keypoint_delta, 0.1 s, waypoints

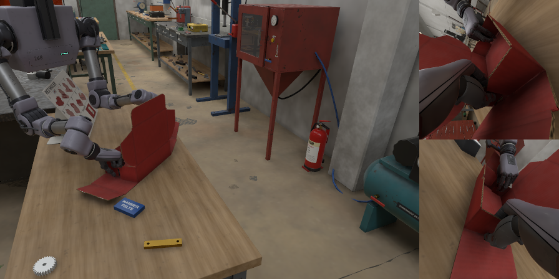R -369 646 970, 15 99 2, 66 -12 75, 0, tips 12 40 123, 21 50 126, 5 54 125, -12 43 56, -28 40 51. L -222 630 1163, 42 88 -23, 27 12 96, 0, tips 16 -38 124, 21 -50 124, 5 -51 125, -12 -43 56, -28 -40 51. Base. Camera 1447, 1 45 89, 100 -1 0

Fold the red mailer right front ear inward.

R497501502501499494506498500t500499500i500500499m500500499r500499500l500500500 L499504501499502501499502501t507477491i499516492m500509496r500501500l500501501 B499499500
